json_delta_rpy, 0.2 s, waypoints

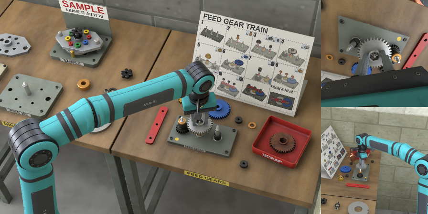R 558 -411 91, 0 0 -100, -48 88 0, 32. Camera -524 -809 1565, 57 29 -77, 36 -93 -8

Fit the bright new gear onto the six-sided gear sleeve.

{"arm": {"position": {"x": 0.0, "y": 0.9, "z": -0.6}, "grip": 0.20}}
